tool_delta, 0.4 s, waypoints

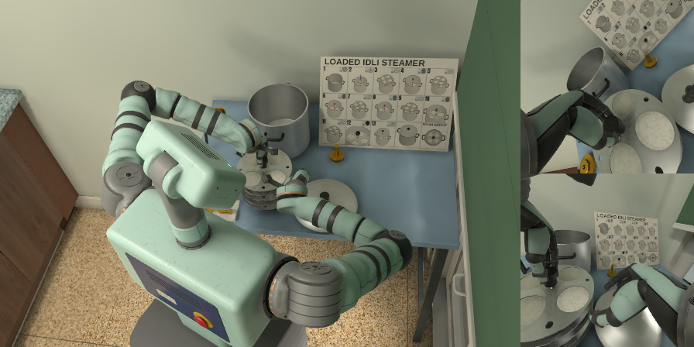R -61 1252 950, -41 79 46, 73 -2 69, 29, tips 13 11 104, 13 68 106, 5 37 62. L -138 1237 1029, -1 99 -12, -17 -12 -98, 26, tips 11 -20 104, 17 -59 105, 3 -59 105. Base. Camera 1412, -9 78 62, 99 12 0

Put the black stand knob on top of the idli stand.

R500500500t500500500i500500500m500500500 L500499509500500500485t504477492i499516495m501508497 B500500500
